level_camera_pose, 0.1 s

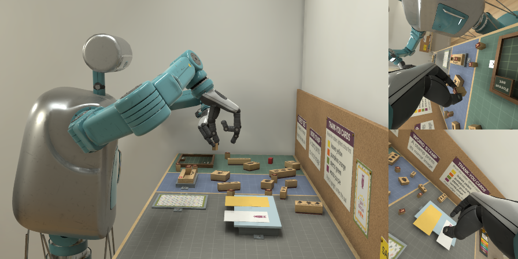R 84 211 1164, 0 100 0, 99 0 -11, 17, tips 15 24 124, 16 69 126, 6 44 74. L 78 317 1658, 44 86 -24, 49 -1 87, 7, tips 15 -32 124, 15 -62 126, 6 -45 62. Base. Camera 1276, 0 16 99, 100 0 0
R521553541500600500599500489017t500500500i500500500m500500500 L519579665544586476549499587007t500500500i500500500m500500500 B500500500

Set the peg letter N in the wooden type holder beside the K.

R521553541500600500599500489018 L511580651530587460579500561000t501490497i502509497
